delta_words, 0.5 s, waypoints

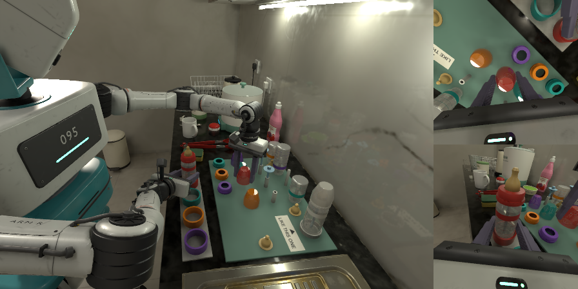R -93 532 669, 31 37 87, 94 1 -34, 54. L 118 521 649, 0 100 0, -84 0 54, 55. Base. Camera 589, 1 51 86, 100 -3 0

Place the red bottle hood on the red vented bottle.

R down 1 tipaway 0 close 10 L left 140 up 127 away 13 tipaway 0 close 1 B500500500
